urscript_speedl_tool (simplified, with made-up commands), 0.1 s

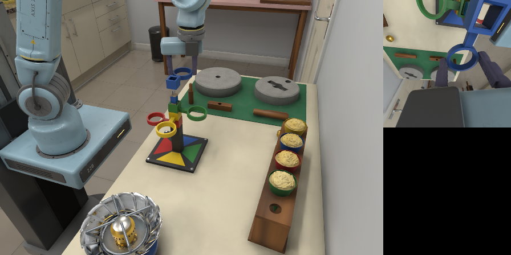R -7 323 678, 0 100 2, -100 0 -2, 53. Base. Camera 568, -2 61 79, 100 3 0

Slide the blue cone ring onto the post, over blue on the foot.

speedl(in_tool([0.000, -0.003, 0.093, 0.00, 0.00, 0.00]), a=5)
rq_move(88)
set_base([0.000, 0.000, 0.00])
